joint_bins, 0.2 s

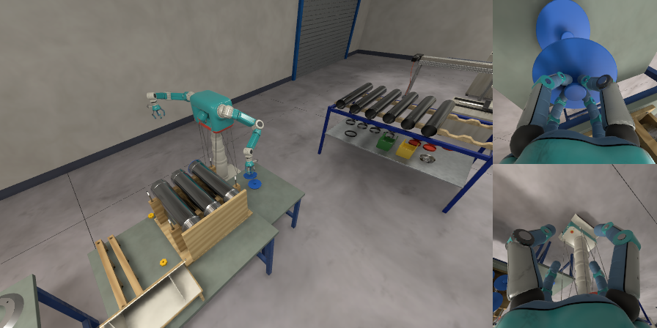R joints 46 77 -22 110 96 -111 -130, 390 -397 527, -3 5 -100, -99 13 4, 76, tips 0 -44 123, 44 0 123, 0 44 123, -44 0 123. L joints -51 33 20 109 32 -53 -68, 70 607 161, 19 28 -94, -59 80 12, 19, tips 0 15 123, 14 0 123, 0 -18 124, -19 0 123. Torso joints 479. Base. Camera 1028 1671 1464, -50 -58 -64, -73 68 -4

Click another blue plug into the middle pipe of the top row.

128 128 128 128 128 128 128 153 128 128 128 128 128 128 128 128 128 128 128 128 142 117 122 149 89 111 146 9 128 128 128 128 128 128 128 128 127 128 127 128 128 128 128 128
